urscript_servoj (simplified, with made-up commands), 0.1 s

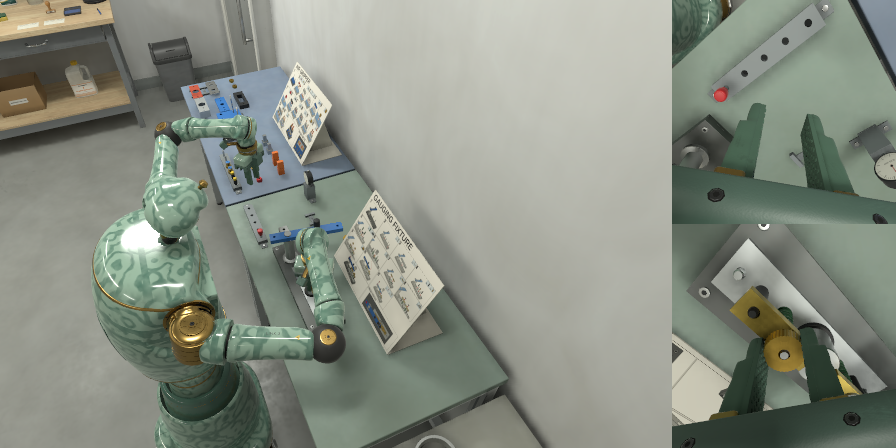R joints 91 28 -77 110 -139 126 157, 439 -86 112, 0 0 -100, -86 51 0, 27. L joints 145 78 -116 119 151 -126 35, 385 378 212, 0 0 -100, 77 64 0, 30. Torso joints 283. Base. Camera 182 -898 1252, 26 65 -71, 92 -39 -2
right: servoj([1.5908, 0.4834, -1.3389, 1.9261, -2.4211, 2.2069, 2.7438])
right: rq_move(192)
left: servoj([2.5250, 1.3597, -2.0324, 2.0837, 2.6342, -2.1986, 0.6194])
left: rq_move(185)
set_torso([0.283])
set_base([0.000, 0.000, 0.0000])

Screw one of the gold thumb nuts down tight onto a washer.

right: servoj([1.5932, 0.4816, -1.3397, 1.9191, -2.4196, 2.2064, 2.7395])
right: rq_move(169)
left: servoj([2.5241, 1.3592, -2.0324, 2.0829, 2.6335, -2.1979, 0.6185])
